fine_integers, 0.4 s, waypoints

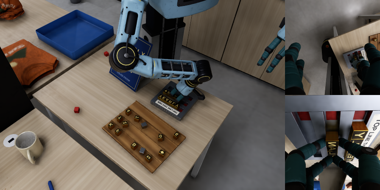R 262 -155 45, -39 -16 -91, 38 -92 0, 17, tips 19 -17 131, 19 16 131, -19 6 128, -19 -6 128. L 511 38 360, 0 0 -100, 0 -100 0, 112, tips 19 66 131, 19 -66 131, -19 -66 131, -19 66 131. Base. Camera 811 -627 836, -59 32 -75, 47 88 0
26223,-15536,4518,29325,5854,-6465,1680,1854,-1686,13056,1857,1614,13096,-1857,635,12775,-1857,-580,12775,51074,3835,36043,-31403,-2,34,11170,1857,6611,13104,1857,-6612,13102,-1857,-6611,13102,-1857,6615,13100,0,0,0

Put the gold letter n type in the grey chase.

26245,-15596,4391,29331,5853,-6497,2790,1856,-2181,13068,1857,2126,13083,-1857,1128,12801,-1857,-1054,12830,51091,3812,36039,-31404,0,17,11170,1857,6611,13104,1857,-6612,13102,-1857,-6611,13102,-1857,6615,13100,4,-33,5
